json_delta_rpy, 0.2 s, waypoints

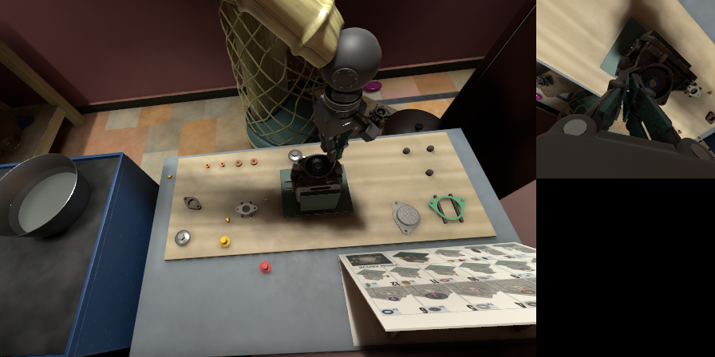R 629 -529 177, -1 0 -100, -43 -90 0, 4. Camera 785 -843 670, -39 29 -87, 74 67 -10

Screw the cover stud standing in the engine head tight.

{"arm": {"position": {"x": 3.7, "y": 3.5, "z": 3.3}, "rotation": {"roll": -0.1, "pitch": -0.4, "yaw": -27.2}, "grip": 0.00}}
